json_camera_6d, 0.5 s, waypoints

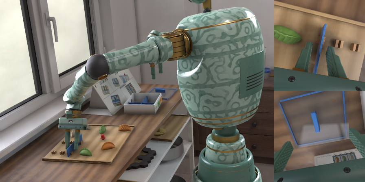R 118 -98 2276, 9 95 31, -38 32 -87, 110. L -273 234 1657, -3 99 -10, -96 0 27, 28. Base. Camera 740, -9 -95 -31
{"right": {"position": [0.118, -0.098, 2.276], "rotation": [0.922, 0.043, -0.386, -0.378, 0.320, -0.869], "gripper": 0.110}, "left": {"position": [-0.273, 0.234, 1.657], "rotation": [-0.271, -0.102, -0.957, -0.962, -0.003, 0.273], "gripper": 0.028}, "base": [0.000, 0.000, 0.000]}

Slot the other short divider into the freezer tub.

{"right": {"position": [0.118, -0.098, 2.276], "rotation": [0.922, 0.042, -0.386, -0.378, 0.320, -0.869], "gripper": 0.110}, "left": {"position": [-0.272, 0.235, 1.657], "rotation": [-0.268, -0.101, -0.958, -0.963, -0.011, 0.270], "gripper": 0.000}, "base": [0.000, 0.000, 0.000]}
